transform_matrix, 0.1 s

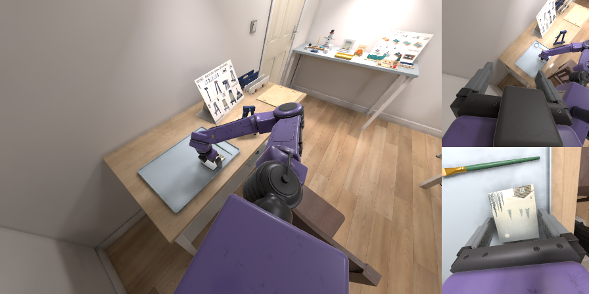R 363 -446 24, -3 -29 -96, -99 12 0, 94. L 399 41 789, 44 -61 -65, -89 -39 -23, 94. Base. Head -60 48. Camera 90 -68 650, 33 -57 -75, -86 -50 0
right matrix: -0.113 -0.993 -0.034 0.363 -0.948 0.118 -0.295 -0.446 0.296 -0.001 -0.955 0.024; gripper: 0.094
left matrix: 0.114 -0.890 0.442 0.399 -0.685 -0.393 -0.613 0.041 0.719 -0.233 -0.654 0.789; gripper: 0.094
base: 0.000 0.000 0.000
head: -1.044 0.843

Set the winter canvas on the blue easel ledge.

right matrix: -0.112 -0.993 -0.033 0.363 -0.948 0.117 -0.294 -0.446 0.296 -0.002 -0.955 0.024; gripper: 0.053
